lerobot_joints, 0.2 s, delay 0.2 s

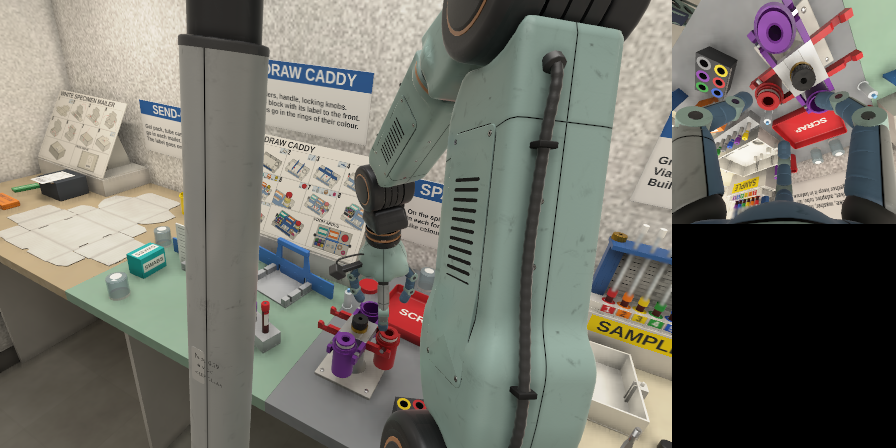R joints -35 9 126 -18 38 25, 336 188 1028, 13 -8 -99, 92 39 9, 80, tips 0 -48 147, 41 24 147, -42 24 147. Torso joints 311. Base. Camera -225 36 1474, 81 38 -44, 46 -88 8
{"j1.pos": -34.6, "j2.pos": 9.4, "j3.pos": 126.0, "j4.pos": -18.1, "j5.pos": 38.3, "j6.pos": 25.5, "grip.pos": 56, "thumb_x.pos": 0.0, "thumb_y.pos": -47.8, "thumb_z.pos": 146.5, "index_x.pos": 41.2, "index_y.pos": 23.9, "index_z.pos": 146.6, "middle_x.pos": -41.6, "middle_y.pos": 24.2, "middle_z.pos": 146.9, "t1.pos": 311.3, "forward.pos": 0.0, "left.pos": 0.0, "turn_left.pos": 0.0}

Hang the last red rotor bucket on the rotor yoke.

{"j1.pos": -20.9, "j2.pos": 15.7, "j3.pos": 115.0, "j4.pos": -11.7, "j5.pos": 39.7, "j6.pos": 7.5, "grip.pos": 57, "thumb_x.pos": 0.0, "thumb_y.pos": -47.6, "thumb_z.pos": 146.5, "index_x.pos": 41.5, "index_y.pos": 24.2, "index_z.pos": 146.6, "middle_x.pos": -42.0, "middle_y.pos": 24.4, "middle_z.pos": 146.9, "t1.pos": 311.3, "forward.pos": 0.0, "left.pos": 0.2, "turn_left.pos": 0.0}
